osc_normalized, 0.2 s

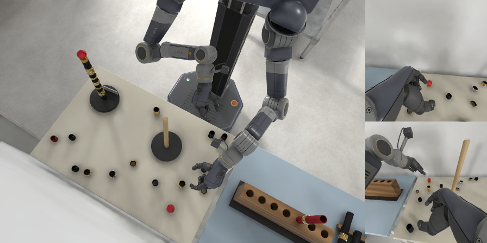R 374 130 195, 11 63 -77, 99 -17 0, 27, tips 15 18 124, 15 76 125, 6 44 74, -10 40 66, -22 39 60. L 633 185 196, 22 -60 -77, -94 -34 0, 31, tips 15 -15 124, 15 -78 125, 6 -44 74, -10 -40 66, -22 -39 60. Base. Camera 819 193 1202, -33 -14 -93, -49 87 4

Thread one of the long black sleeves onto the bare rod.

[-0.001, 0.000, -0.057, 0.000, 0.000, 0.000, 0.45, 0.000, 0.000, 0.000, 0.000, 0.000, 0.000, 0.000, 0.000, 0.000, 0.000, 0.000, 0.000, 0.000, 0.000, 0.000, 0.000, -0.001, -0.062, 0.000, 0.000, 0.000, 0.36, 0.000, 0.000, 0.000, 0.000, 0.000, 0.000, 0.000, 0.000, 0.000, 0.000, 0.000, 0.000, 0.000, 0.000, 0.000, 0.000, 0.000, 0.000]
